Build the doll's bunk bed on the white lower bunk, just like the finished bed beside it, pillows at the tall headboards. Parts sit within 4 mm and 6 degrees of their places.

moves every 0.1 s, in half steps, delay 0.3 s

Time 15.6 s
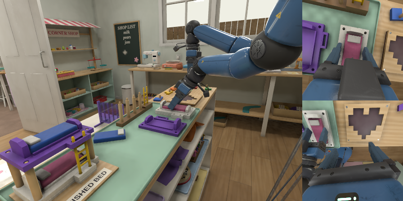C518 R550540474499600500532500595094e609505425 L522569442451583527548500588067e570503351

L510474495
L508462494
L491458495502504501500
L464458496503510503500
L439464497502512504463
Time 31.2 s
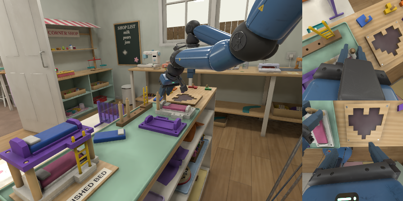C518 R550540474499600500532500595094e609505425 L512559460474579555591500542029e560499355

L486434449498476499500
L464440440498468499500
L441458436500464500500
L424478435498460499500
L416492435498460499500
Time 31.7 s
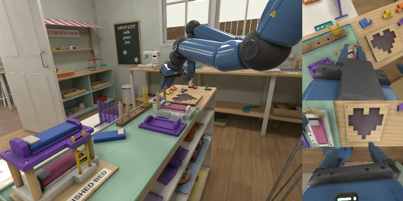C518 R550540474499600500532500595094e609505425 L512546452469580552587500550029e563503348

L416500438500462500500
L417506440500462500500
L422514443498462499500
L434528451498466499500
L455534464500472500500
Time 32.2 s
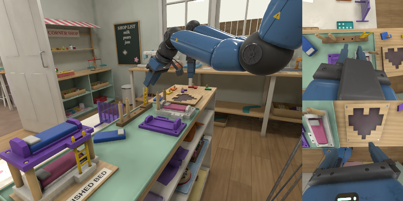C518 R550540474499600500532500595094e609505425 L489540432452580536560500580029e558504344

L477532480500482500500
L492522493
L498510499499498502500
hold
hold
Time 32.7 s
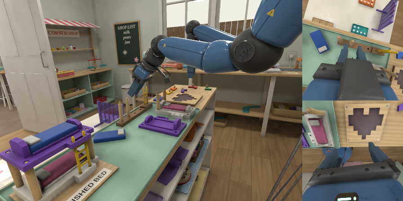C518 R550540474499600500532500595094e609505425 L476547423446581523539499592029e555503344

hold
hold
L495510503
L486522507
L472538511
L464550514
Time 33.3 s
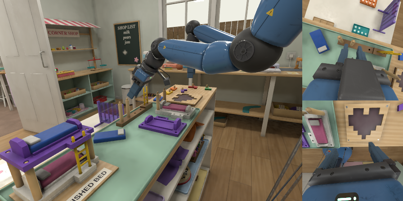C518 R550540474499600500532500595094e609505425 L476549422445581522538500593029e555502345

L470542514
L481528507
L492512503
hold
hold
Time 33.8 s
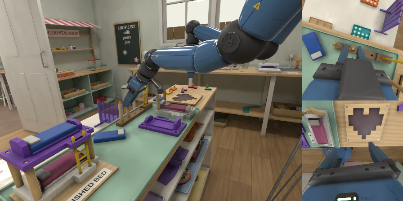C518 R550540474499600500532500595094e609505425 L469559426445581522538500593029e549498350

L501498498500500500478
hold
hold
L500500500
hold
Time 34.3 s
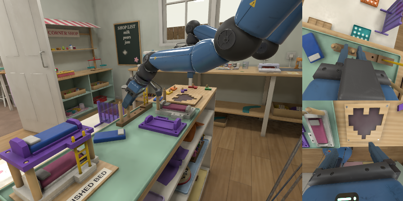C518 R550540474499600500532500595094e609505425 L468560426445581522538500593029e548497351

hold
hold
hold
L500488500
L503476500500502500500
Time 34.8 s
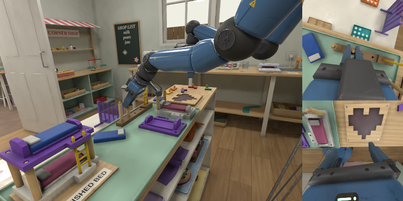C518 R550540474499600500532500595094e609505425 L468561426445581522538500593015e548497351

L516468500500508500500
L535464499500514500500
L564468499500524500500
L587478501500530500500
L598486503500532500500
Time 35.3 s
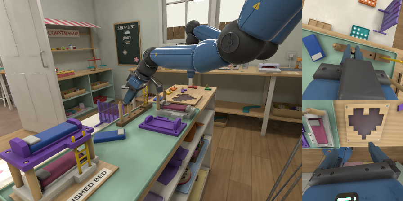C518 R550540474499600500532500595094e609505425 L470555426446581524542500591015e550498349

L604492502500534500500
L602496501500534500500
L602496501500534500500
L603496499500534500500
L603496499501534498500
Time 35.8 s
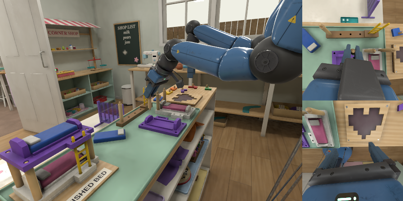C518 R550540474499600500532500595094e609505425 L498550426457581540569500573015e565509334

L605498501501534498500
L601504500500534500500
L584516501500530500500
L562524501498524499500
L534528500498514499500
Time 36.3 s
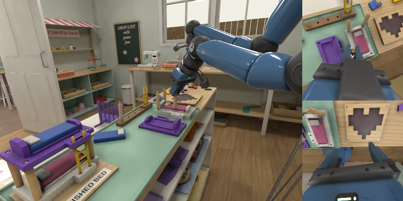C518 R550540474499600500532500595094e609505425 L527549426472580552588501547015e575513322

L511526499501506498500
L501514498
hold
L500500500
hold
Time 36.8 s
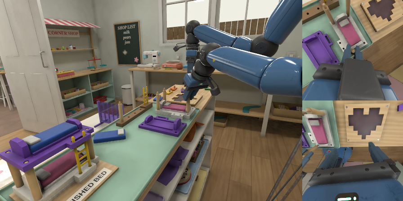C518 R550540474499600500532500595094e609505425 L536555426479581555593500536015e577513319

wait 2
L500502500
L500504500
L500506500
L500510500
L500512500
L500510500
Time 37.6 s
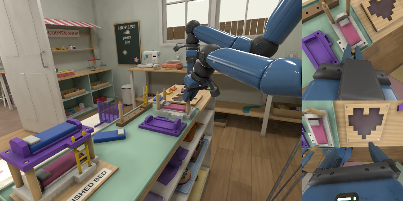C518 R550540474499600500532500595094e609505425 L536556426479581555593500536015e577513319

L500510500
hold
hold
L500500500
hold
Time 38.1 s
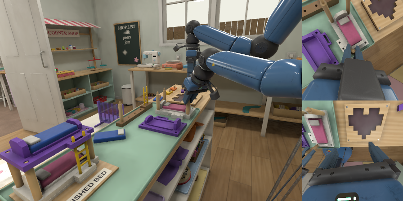C518 R550540474499600500532500595094e609505425 L536559426479581555593500536015e577513319

hold
L500500500500500500514
hold
hold
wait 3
L501498498
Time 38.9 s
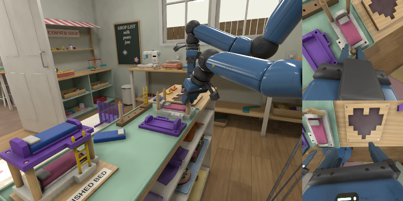C518 R550540474499600500532500595094e609505425 L535560426479581555593500536029e577513319

L501490496
L503480490
L506460481500498500500
L505442473500496500500
L488434468500492500500
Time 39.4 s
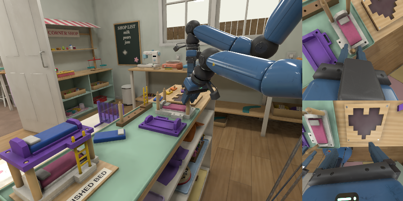C518 R550540474499600500532500595094e609505425 L536558425479581555593500536029e577513319

L465434467499488502500
L438450471499486502500
L416470478500482500500
L402486485500482500500
L400496488500482500500
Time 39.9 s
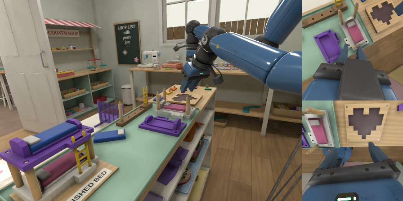C518 R550540474499600500532500595094e609505425 L529541417474581553590500544029e578513316

L401500489500482500500
L401498489500484503500
L400498488500484503500
L400500488500482500500
L398504489500482500500
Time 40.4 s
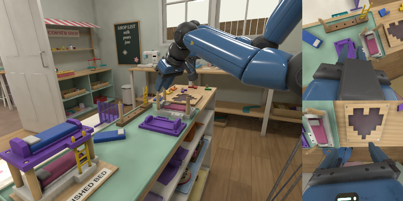C518 R550540474499600500532500595094e609505425 L504539414466581549582500557029e571512322

L401508489500482500500
L417522489500484500500
L436536492500486503500
L461536496500490503500
L484528497500494500500
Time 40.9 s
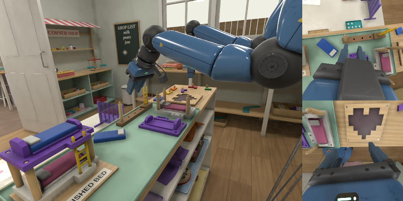C518 R550540474499600500532500595094e609505425 L474542410458581542571500571029e557508332

L498516499
hold
hold
hold
hold
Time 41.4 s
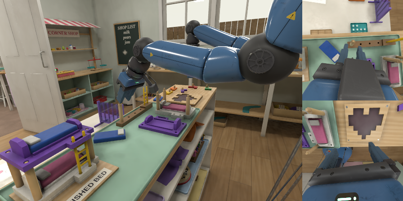C518 R550540474499600500532500595094e609505425 L469548410456580540567500574029e554506333

L495510506
L488524511
L479540519
L473550525
L476542522
L484528515
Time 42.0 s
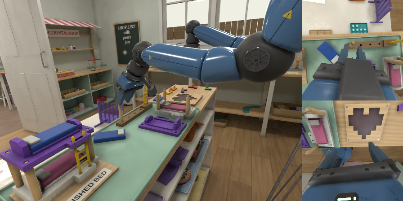C518 R550540474499600500532500595094e609505425 L467552411456580540567500574029e553506334

L492512506
hold
hold
L501500498500500500478
hold
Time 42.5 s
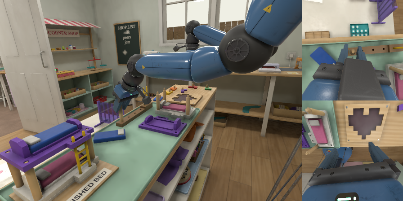C518 R550540474499600500532500595094e609505425 L462561416456580540567500574029e547502339

hold
hold
hold
hold
hold
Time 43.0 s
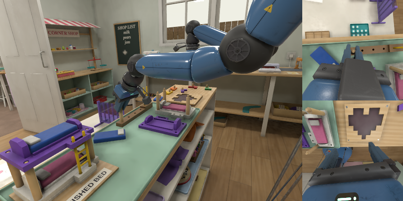C518 R550540474499600500532500595094e609505425 L462561416456580540567500574015e547502339

hold
L500488500
L502472501
L504448501500502500500
L513430503500506500500
L529422509500510500500
L548424518500514500500
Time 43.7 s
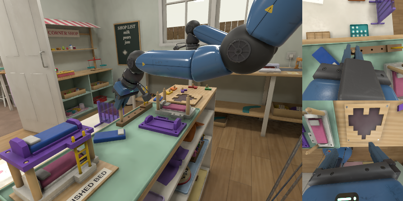C518 R550540474499600500532500595094e609505425 L463554416456580540568500574015e548502339

L569444525500516500500
L587468530500518500500
L596486533500518500500
L596496533500516500500
L596500533500516500500
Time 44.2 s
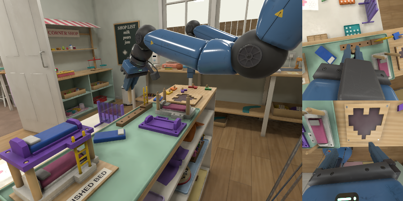C518 R550540474499600500532500595094e609505425 L478538421462580546577500564015e555505337

L598502534500518500500
L598500534500518500500
L597500531501518498500
L597500531501518498500
L597500531500518500500
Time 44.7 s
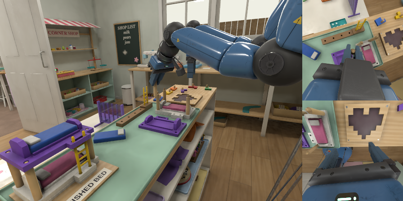C518 R550540474499600500532500595094e609505425 L503537429468580550585501552015e563508335

L596502533500516500500
L595510531500516500500
L589528529500518500500
L574546524501518498500
L551562517501514498500
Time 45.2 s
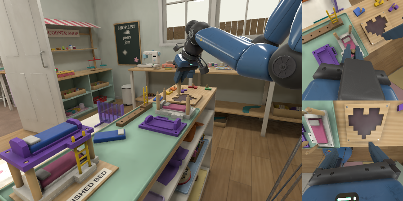C518 R550540474499600500532500595094e609505425 L530538438477580555593501538015e571510333

L528568508500510500500
L511554502
L503532500
L501514498
hold
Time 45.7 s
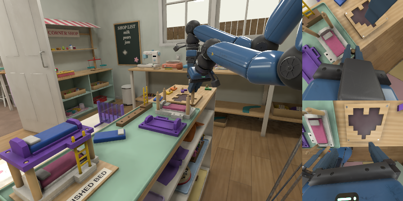C518 R550540474499600500532500595094e609505425 L545553443484580558597501526015e575511332

hold
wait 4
L499502502
L499504502
L500508500
L500510500
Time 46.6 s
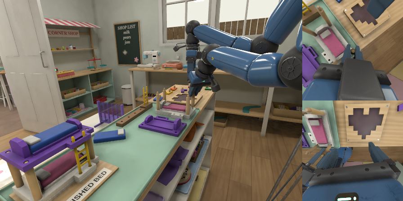C518 R550540474499600500532500595094e609505425 L545556443484580558597501526015e575511331

L501510498
L498512499
L500512500
L500506500
hold
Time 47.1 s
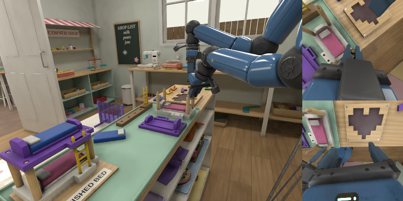C518 R550540474499600500532500595094e609505425 L545558443484580558597501526015e575511332

hold
hold
hold
L500500500500500500514
hold
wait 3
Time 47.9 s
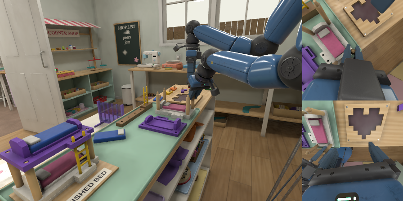C518 R550540474499600500532500595094e609505425 L545560443484580558597501526015e575511332

hold
L503494497
L502484491
L502468483497502500500
L501446472493508502500
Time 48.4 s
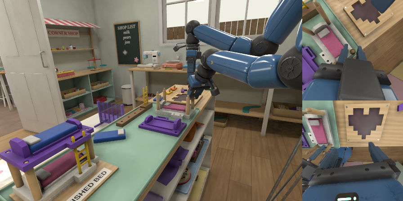C518 R550540474499600500532500595094e609505425 L545560443484580558597501526029e575511332

L490434457485518508500
L466438444477528514500
L442452439470536519540
L420474439466540521540
L408492442463540521540
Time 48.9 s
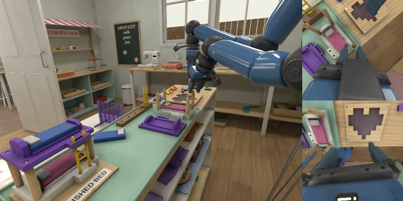C518 R550540474499600500532500595094e609505425 L544549436486583554598505519029e575511329

L402500445463542521540
L401502444465542522539
L401500444465540522500
L401500444465540522500
L399500445465540522500
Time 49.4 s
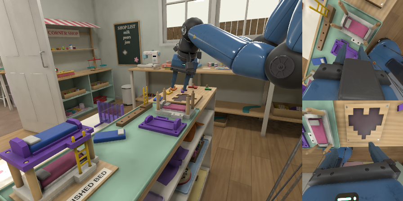C518 R550540474499600500532500595094e609505425 L520542419484594529593524473053e566509335

L399500445465540522500
L400498448465540522500
L400498448465540522500
L401504446465540522500
L406516450466542524500
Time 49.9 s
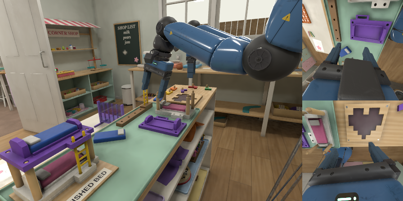C518 R550540474499600500532500595094e609505425 L495542405473596509572526436070e558506338

L417542458466540524500
L435566468469536521500
L459578480476528516500
L479572490484520513500
L493552496491512508500
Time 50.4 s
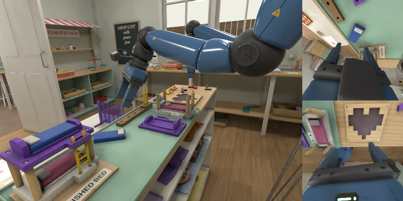C518 R550540474499600500532500595094e609505425 L469547391453588492536511407070e552504339

L500532500496506505500
L500514503
hold
L500498500
hold
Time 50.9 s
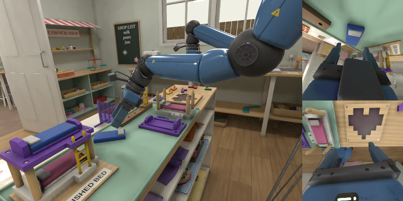C518 R550540474499600500532500595094e609505425 L463564388443582488519500402070e552504339

hold
L494508498
L487520497
L475534495
L468544494
L473536495
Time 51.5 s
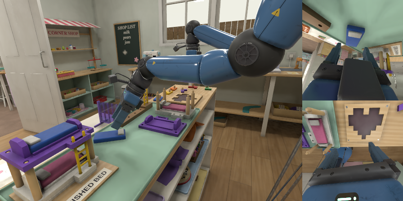C518 R550540474499600500532500595094e609505425 L462565388443581489520500402070e551503339

L484524497
L494512498
hold
hold
L500498500500500500474
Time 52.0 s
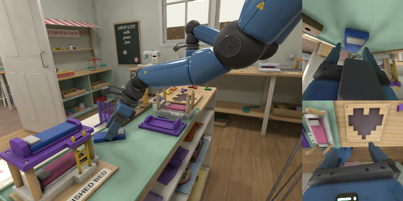C518 R550540474499600500532500595094e609505425 L456574387443582489520500402070e544499343

L500500500
L500500500
hold
hold
hold
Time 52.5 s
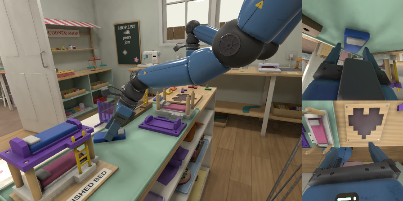C518 R550540474499600500532500595094e609505425 L455574387443581489520500402061e544499343

hold
hold
L502486501500502500500
L509472502500506500500
L534462513500516500500
L560458525500526500500
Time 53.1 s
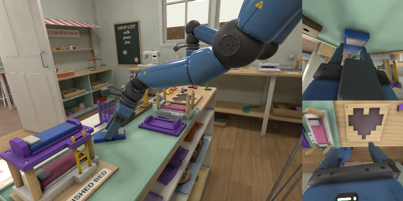C518 R550540474499600500532500595094e609505425 L456573387443581489519500402053e545500342

L582464534500534500500
L596472538500538500500
L599476541500538500500
L599478541500538500500
L601482542500538500500
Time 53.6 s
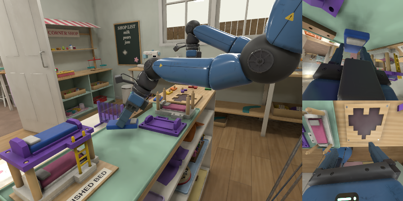C518 R550540474499600500532500595094e609505425 L473563394442582504493500400053e560508332

L599488541500538500500
L586500535500536500500
L566512528500530500500
L538522517501518498500
L513526506501508498500
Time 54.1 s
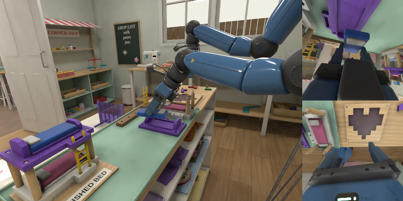C518 R550540474499600500532500595094e609505425 L500559405447581523459499409053e573512322

L502518501
hold
hold
hold
hold
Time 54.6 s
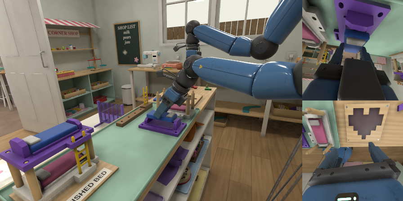C518 R550540474499600500532500595094e609505425 L505564407450581529451500413053e574513321

L504498498
L505498497
L504504498
L501510498
L500518500
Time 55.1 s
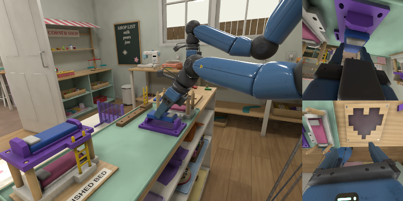C518 R550540474499600500532500595094e609505425 L505564407449581528451500413053e574513320

L500526500
L500526500
L500520500
L500510500
hold
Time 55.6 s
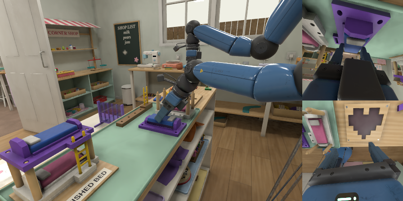C518 R550540474499600500532500595094e609505425 L506569406450582528451500413053e574513320

hold
hold
hold
L500500500500500500514
hold
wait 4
